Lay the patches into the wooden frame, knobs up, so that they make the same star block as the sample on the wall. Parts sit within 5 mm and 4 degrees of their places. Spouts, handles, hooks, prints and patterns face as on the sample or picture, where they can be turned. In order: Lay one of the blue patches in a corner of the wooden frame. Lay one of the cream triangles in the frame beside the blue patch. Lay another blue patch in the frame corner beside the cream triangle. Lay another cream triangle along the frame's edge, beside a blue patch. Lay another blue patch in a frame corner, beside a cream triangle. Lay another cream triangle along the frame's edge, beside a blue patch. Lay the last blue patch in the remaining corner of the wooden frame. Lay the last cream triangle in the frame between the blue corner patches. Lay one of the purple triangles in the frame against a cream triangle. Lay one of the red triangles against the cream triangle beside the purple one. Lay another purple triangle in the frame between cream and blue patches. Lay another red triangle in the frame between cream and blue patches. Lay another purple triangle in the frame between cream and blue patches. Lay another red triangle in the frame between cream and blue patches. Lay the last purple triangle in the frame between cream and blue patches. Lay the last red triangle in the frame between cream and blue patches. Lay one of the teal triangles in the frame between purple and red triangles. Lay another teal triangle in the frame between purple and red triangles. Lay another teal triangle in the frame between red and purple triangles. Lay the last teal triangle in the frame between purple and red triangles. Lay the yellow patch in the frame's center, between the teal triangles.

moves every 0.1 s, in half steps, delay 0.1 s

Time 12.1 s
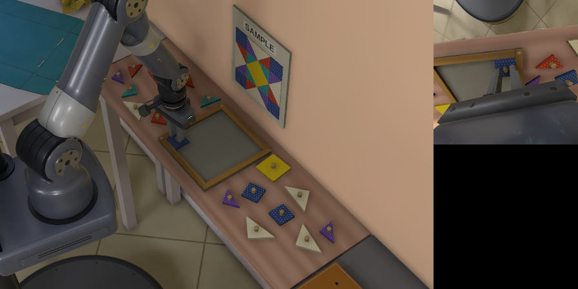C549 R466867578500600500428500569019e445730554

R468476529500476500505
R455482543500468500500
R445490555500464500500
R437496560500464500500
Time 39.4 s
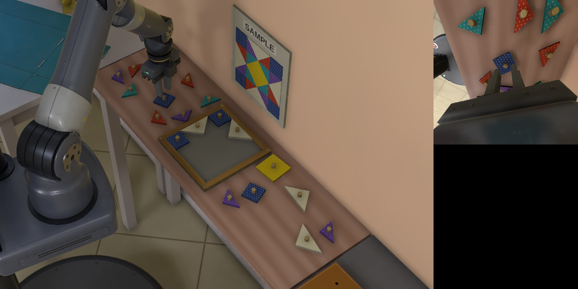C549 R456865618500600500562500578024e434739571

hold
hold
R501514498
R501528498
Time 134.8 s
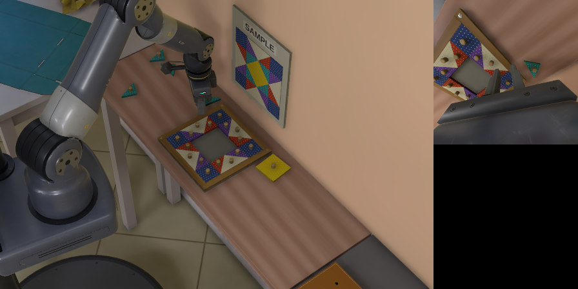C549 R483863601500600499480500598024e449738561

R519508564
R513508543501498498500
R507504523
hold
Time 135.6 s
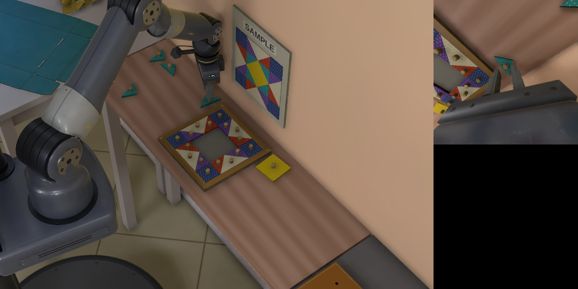C549 R487865617500600500478500598024e451747569

R499528497
R499530497
R501522498500500500476
R501512498
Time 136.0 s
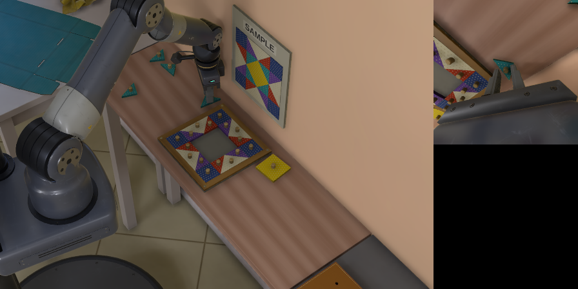C549 R487871617500600500478500598022e452751570

R498504499
hold
hold
hold
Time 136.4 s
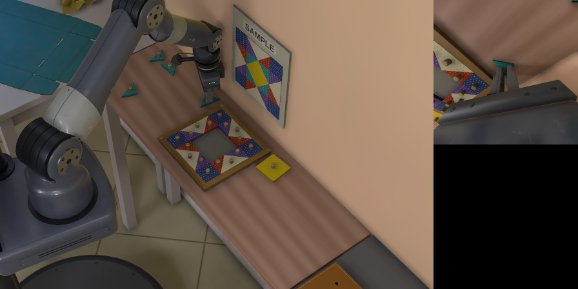C549 R487872617500600500478500598009e452752571

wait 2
R499480497
R500462496500498500500
R498456485501490498500
R495462471500480500500
R492472455500472500500
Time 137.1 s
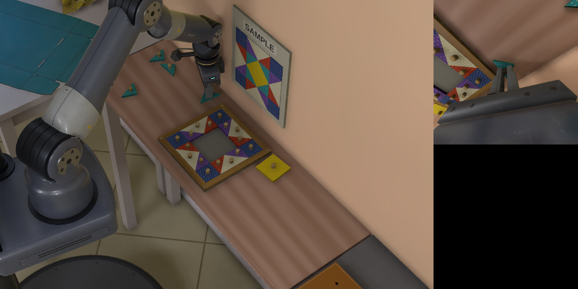C549 R487866616500600500475500597009e451747568

R491482443500466500500
R491490435500464500500
R489494430499462502500
R488496429498462499500
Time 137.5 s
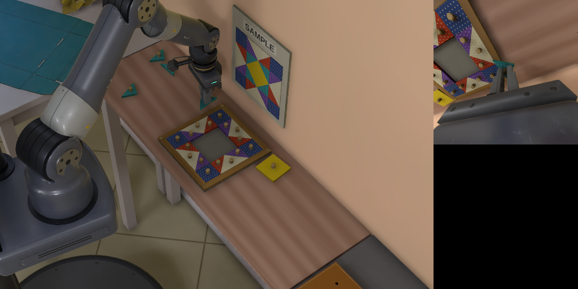C549 R485862604500600500452500588009e450739562

R487500426498462499500
R487504426500462500500
R489504430500464500500
R491506435498464499500
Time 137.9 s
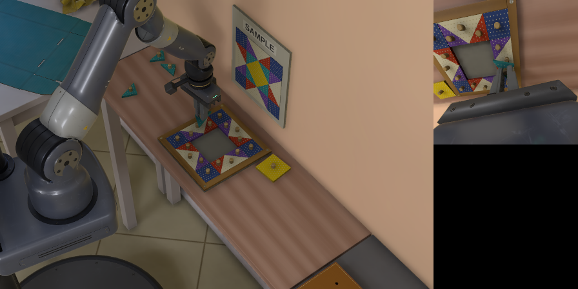C549 R483862589500600500428500570009e450733554

R491508443497464501500
R493508458499468502500
R495506474500476500500
R497502486498488499500
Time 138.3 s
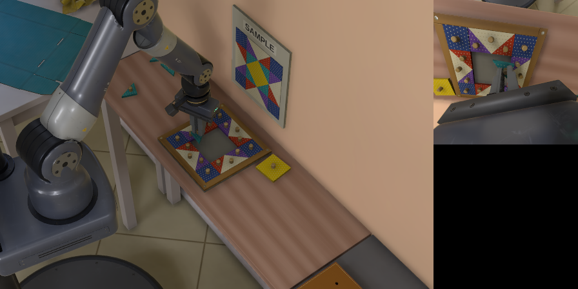C549 R481863577500600500413500548009e451731550

hold
hold
hold
hold
R498510499502500501500
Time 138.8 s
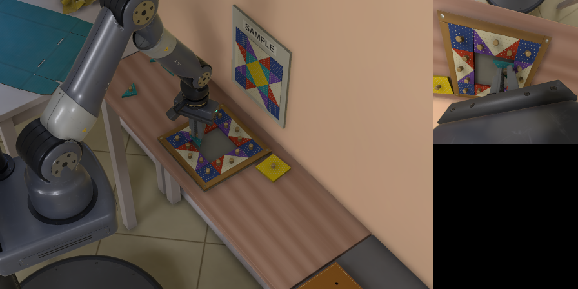C549 R480864575500600499410501544009e451730549

R498520499
R501520498
R501516498
R498514499
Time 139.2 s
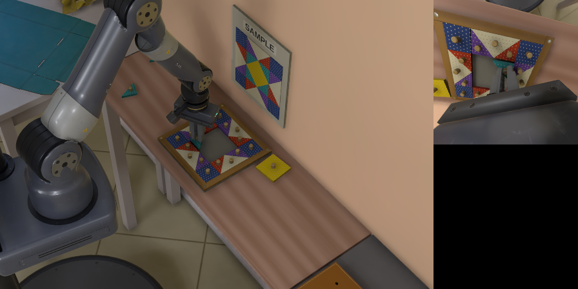C549 R480868575500600500410500544009e453733551

R498510499
R497506498
R494504499
R494502499
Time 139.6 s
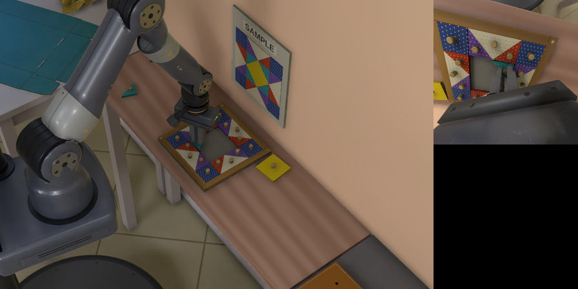C549 R480870575500600500410500544009e454734552

hold
hold
R497500498502500501510
hold
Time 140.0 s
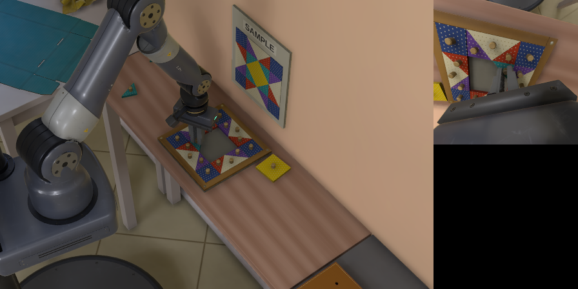C549 R480870576500600500410500544009e454734552

hold
hold
R501490498
R501476498
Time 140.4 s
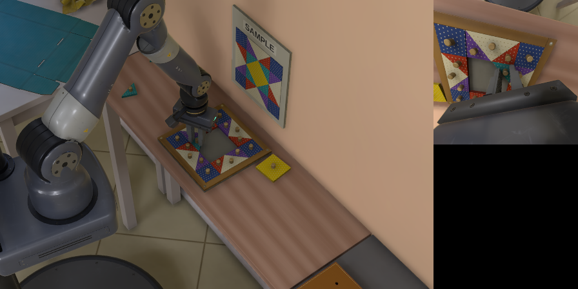C549 R479870575499600500410499544019e454734552

R496468507500502500500
R491468522500508500500
R487474544500516500505
R482482564500522500500
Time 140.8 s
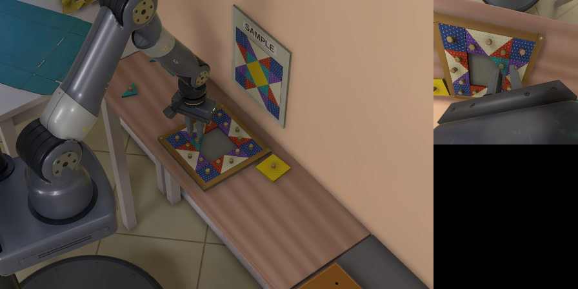C549 R478864579499600500412499548019e450731551

R476490577500524500500
R474494587500526500500
R472496591500526500500
R472498591503526499500
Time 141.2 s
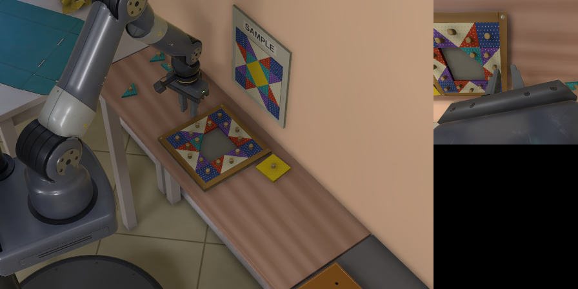C549 R473862600500600499424500565024e444734561

R472498591503526499500
R473498589502524501500
R472498591502524501500
R474500592502526501500
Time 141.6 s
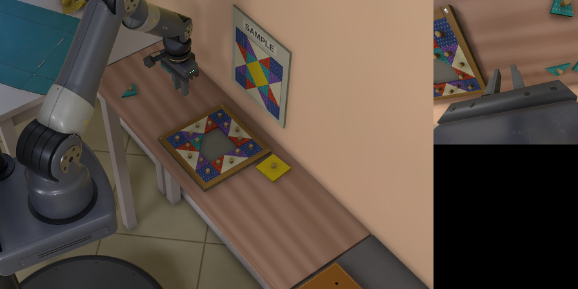C549 R468862618500600500436500577024e440739568

R472502591500526500500
R472502591500524500500
R473504585503524499500
R477508575503526499500
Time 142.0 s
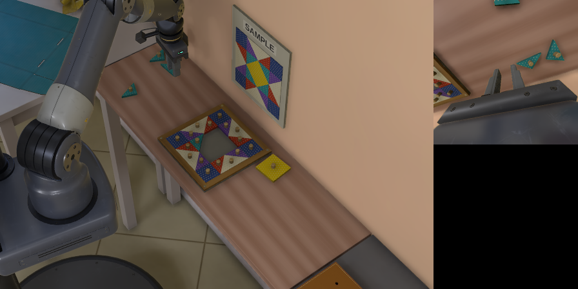C549 R462863638500600500452500588024e436748578

R482508559502522501500
R488508542502518501500
R492504524500512500500
R496500507500506500500
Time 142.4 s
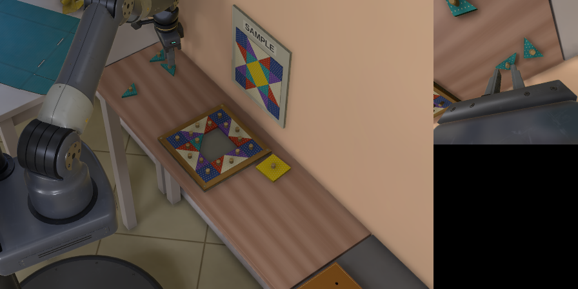C549 R458865651500600500467500595024e433759585

hold
R501498498
hold
hold
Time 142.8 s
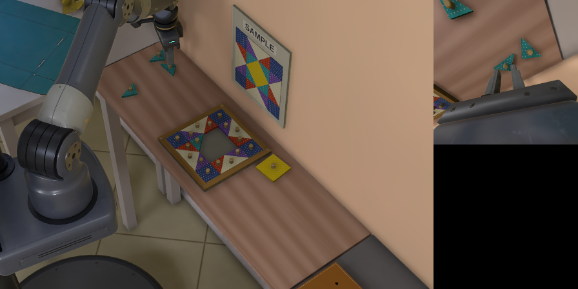C549 R458865651500600500468500595024e433759585

R499512497
R501528498
R500530500
R498524499500500500476
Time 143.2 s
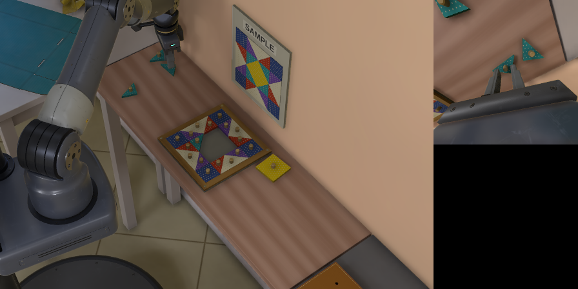C549 R458869651500600500468500595024e434761586

R499512497
R499504497
R499500497
hold
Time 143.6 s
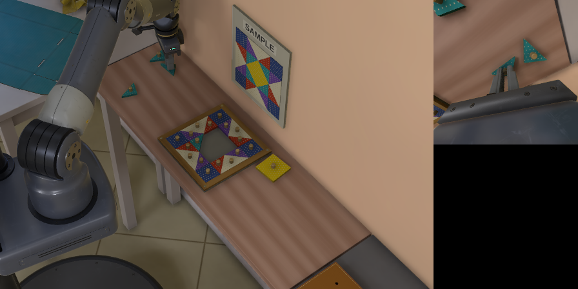C549 R458872651500600500468500595009e434763587

hold
hold
hold
R499480497
R501462494
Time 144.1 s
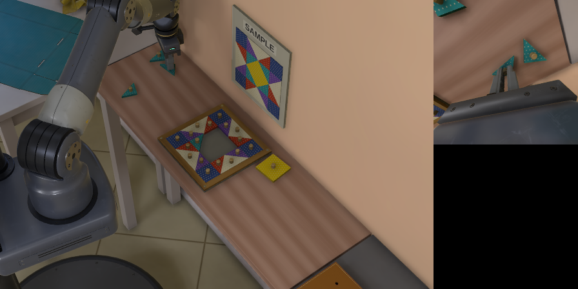C549 R458872651500600500468500595009e434763587

R509456482501494498500
R518460464500488500500
R530470441500482500500
R538482424500478500500
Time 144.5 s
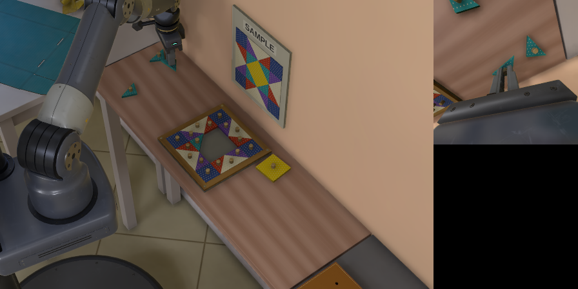C549 R461863646500600500462500593009e435753581

R545490413500476500500
R548494407500478500500
R551496402498478499500
R550498401498476499500
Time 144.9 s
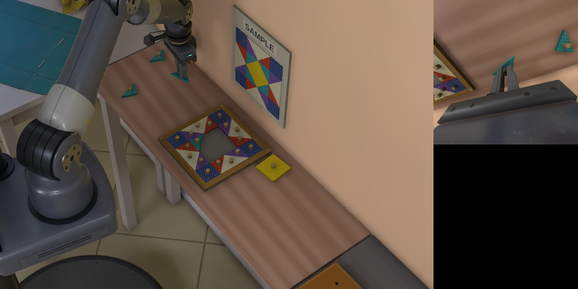C549 R470861629500600501448499586009e440745574

R549500403498476499500
R550500404498478499500
R551502402498478499500
R549504403500476500500
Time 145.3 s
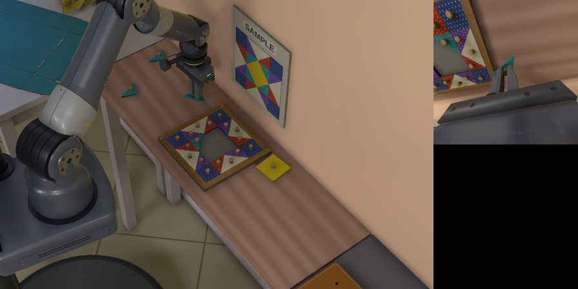C549 R481861608500600500434500575009e447739564

R544506410500476500500
R540506424498478499500
R528508444498482499500
R519506462498486499500
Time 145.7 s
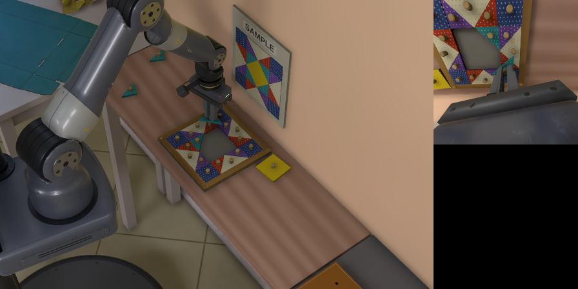C549 R490863589500600500422500562009e454736554

R507502481500492500500
R501500494500496500500
hold
hold
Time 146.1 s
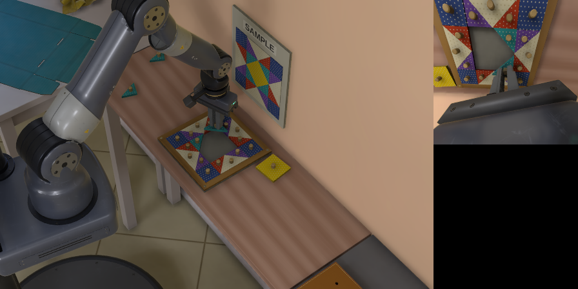C549 R493864584500600500418500557009e456736552

R498510499
R498520499502502501500
R500520500
R501516498
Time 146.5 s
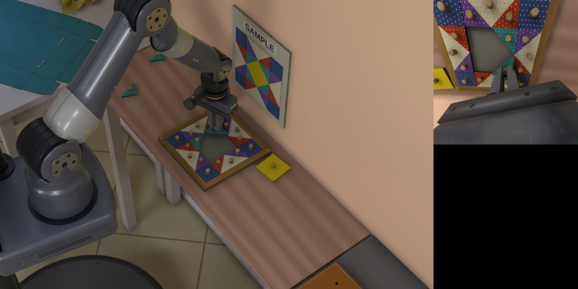C549 R493867585500600500418500557009e457738553

R499512497
R498508499
R499506502
R500504504
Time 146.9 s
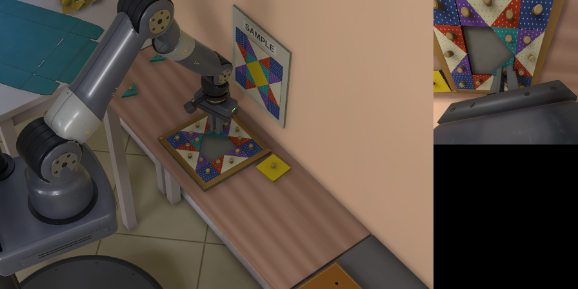C549 R493869585500600500418500557009e458740554

hold
hold
hold
R498500499500498500510
hold
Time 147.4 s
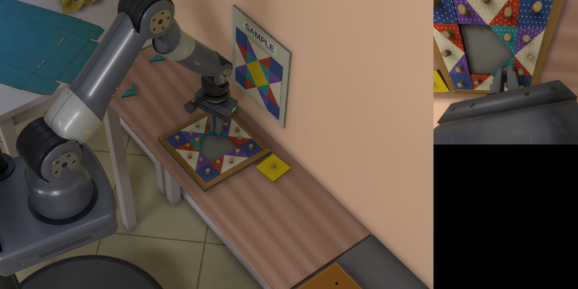C549 R493870585500600500418500557011e458740555

hold
hold
R499490497
R499476497
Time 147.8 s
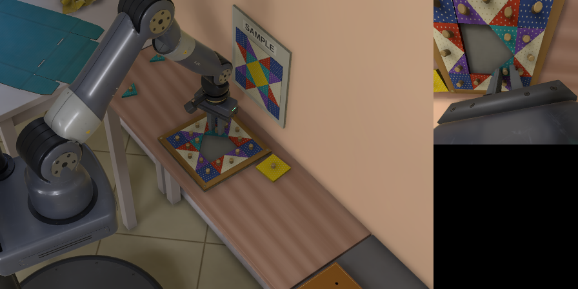C549 R493870585500600500417500556019e458741555

R491466504
R475468513500502500500
R455476526500502500505
R437482541
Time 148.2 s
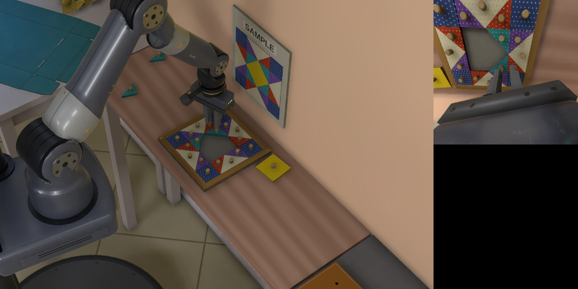C549 R488863589500600500418500557024e453736555

R423488549
R414492555500502500500
R410496557
R410498557502502501500
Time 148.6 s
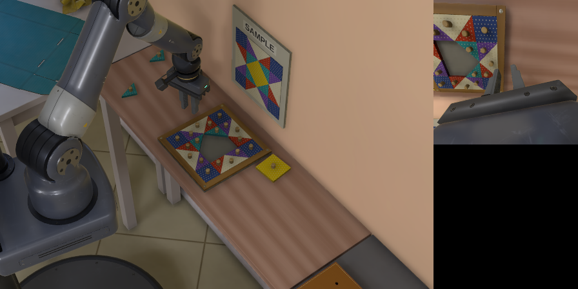C549 R472862599500600500419500558024e445734559

R410500557
R410500557
R411502556
R410504557502502501500
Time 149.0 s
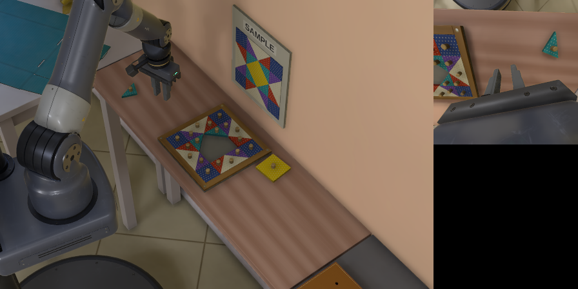C549 R453862612500600500419500559024e433734567

R414506555
R424508547
R440508536500502500500
R458508526
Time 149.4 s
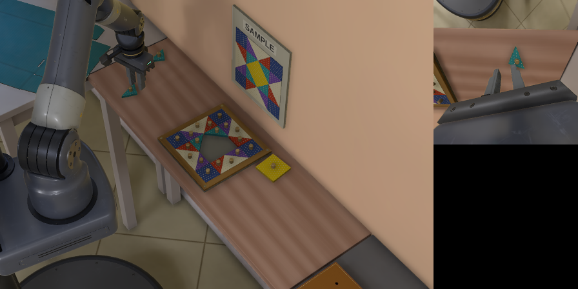C549 R435864624500600500420500560024e423737574

R477504514
R491502504
hold
R501498498
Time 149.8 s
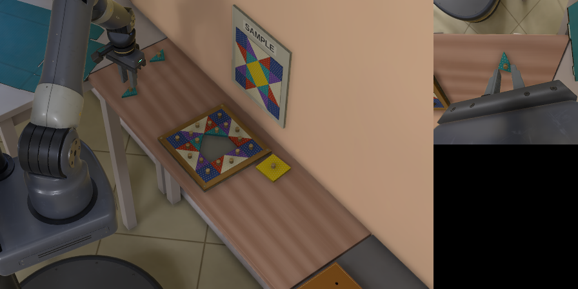C549 R431865627500600500420500560024e419739576

hold
hold
hold
R501498498
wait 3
R501514498
R501528498
R501530498
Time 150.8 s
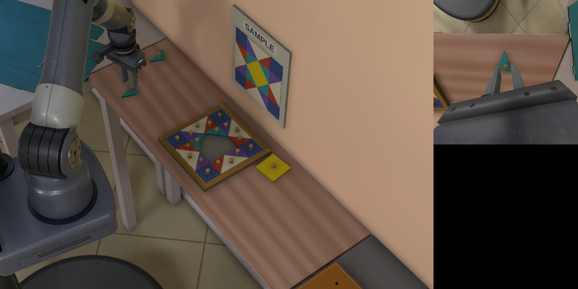C549 R431867627500600500420500560024e420741578

R499524497500500500476
R499514497
hold
R499500497
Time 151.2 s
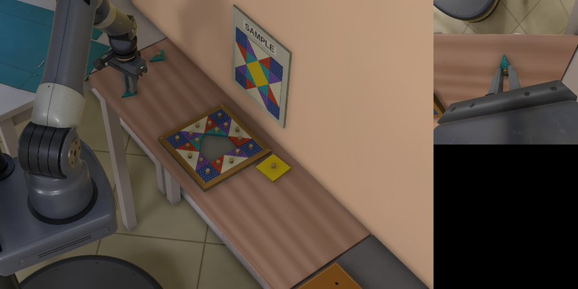C549 R431871627500600500420500560010e420743580

hold
hold
R499482497
R502464497
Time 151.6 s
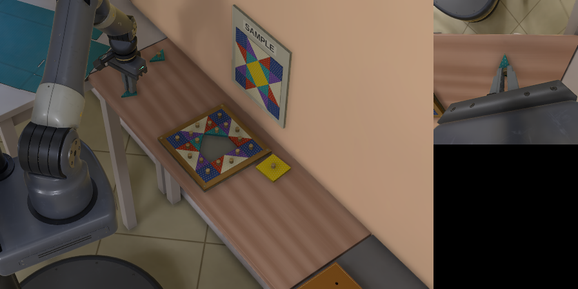C549 R431871627500600500420500560009e420743580

R515458488500496500500
R533462473500494500500
R554472458500492500500
R569482446500488500500
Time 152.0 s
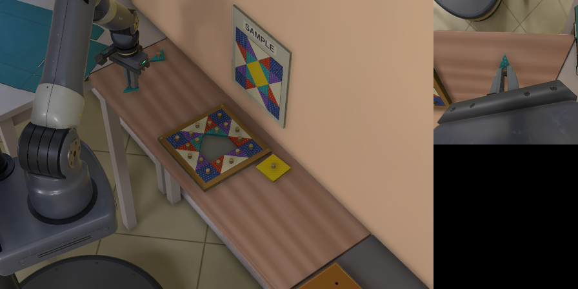C549 R436863623500600500418500558009e423736573

R581490437500488500500
R586494433500488500500
R590498431498488499500
R590498431499488497500
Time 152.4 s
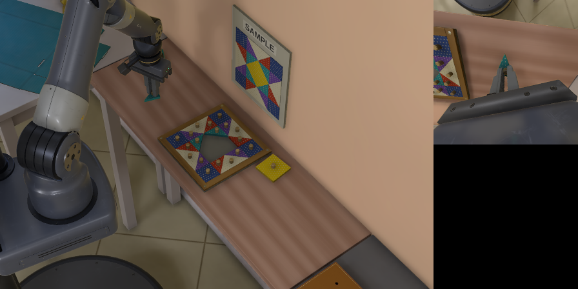C549 R451861611500600500414499551009e431733567

R588498430499488497500
R588498430498488499500
R587500432500488500500
R588502430500488500500
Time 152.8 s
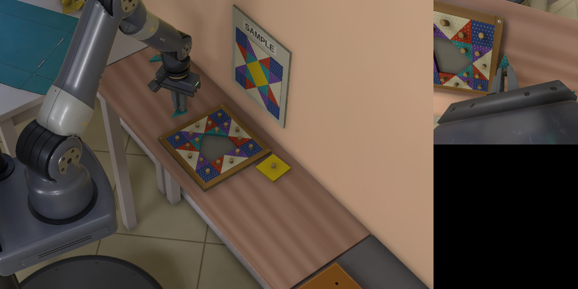C549 R471861596500600500409500542009e443732559

R588502430499488497500
R586504433499488497500
R579506438498488499500
R569508446498488499500
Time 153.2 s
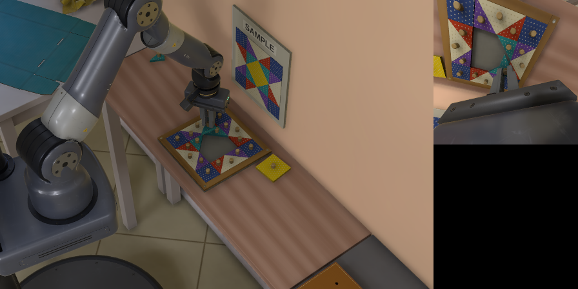C549 R490862582500600500406500534009e454733550

R549506460500490500500
R530504474501492498500
R516502486
hold
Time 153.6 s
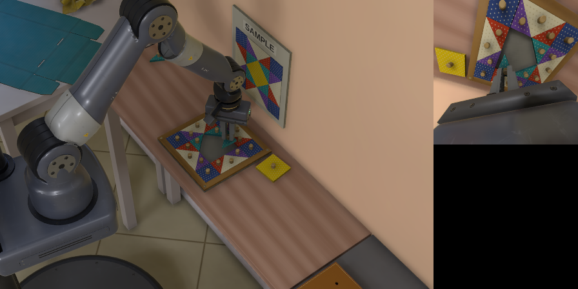C549 R501864573500600501403500526009e461736545

hold
hold
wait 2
R497500501
hold
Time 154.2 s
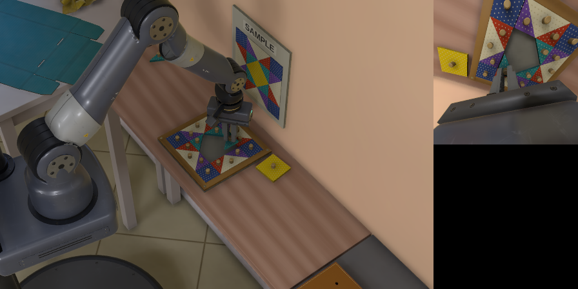C549 R502864572501600500403501526009e461736545

hold
hold
R499508497
R499518497502498501500
R498520499
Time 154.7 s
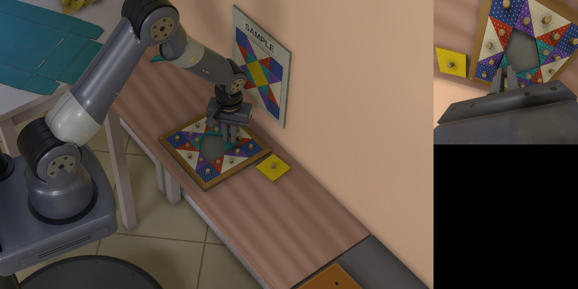C549 R502866572501600501403500526009e461737546

R498516499
R498512499500500500500
R501510498
R504506498
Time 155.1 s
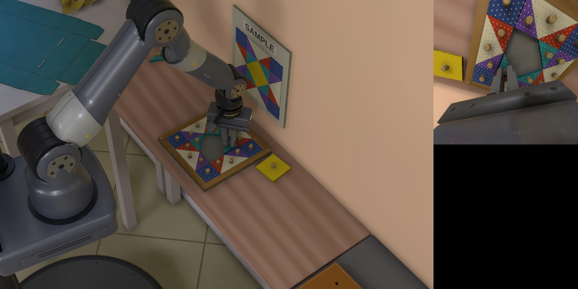C549 R502869572500600501403500525009e463739546

R505504496
hold
hold
R499500497500500500510
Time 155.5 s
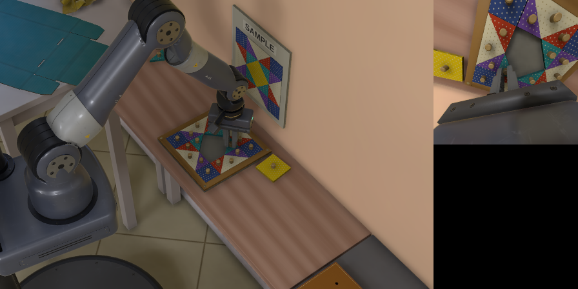C549 R503870572500600501403500525009e464740547

hold
hold
hold
R498496499
R498484499
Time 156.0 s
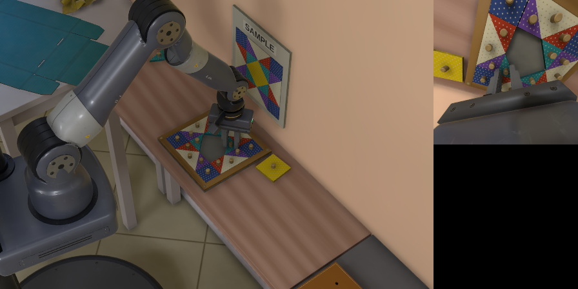C549 R503870572500600501403500525019e464740547

R497470501
R490466515
R480470532500500500505
R468478551
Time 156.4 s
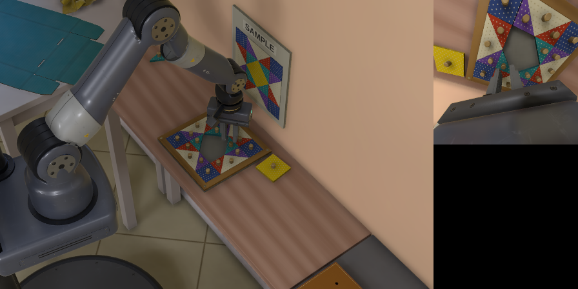C549 R501865575500600501403499525019e462737546

R458486568
R450492580
R448496588
R448498588
